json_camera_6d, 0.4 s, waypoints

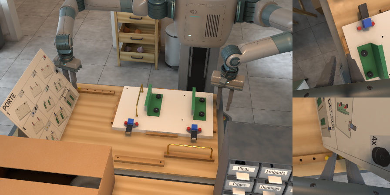R -378 -57 1770, 1 76 65, -92 -25 31, 26. L 331 39 1508, 1 76 65, -95 -19 24, 30. Base. Camera 1935, -1 -76 -65
{"right": {"position": [-0.378, -0.057, 1.770], "rotation": [-0.395, 0.596, -0.699, -0.919, -0.250, 0.306], "gripper": 0.026}, "left": {"position": [0.331, 0.039, 1.508], "rotation": [-0.307, 0.618, -0.724, -0.952, -0.192, 0.240], "gripper": 0.030}, "base": [0.000, 0.000, 0.000]}

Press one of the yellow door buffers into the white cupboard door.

{"right": {"position": [-0.378, -0.057, 1.771], "rotation": [-0.395, 0.595, -0.700, -0.919, -0.250, 0.306], "gripper": 0.000}, "left": {"position": [0.331, 0.039, 1.508], "rotation": [-0.307, 0.617, -0.724, -0.952, -0.192, 0.239], "gripper": 0.030}, "base": [0.000, 0.000, 0.000]}
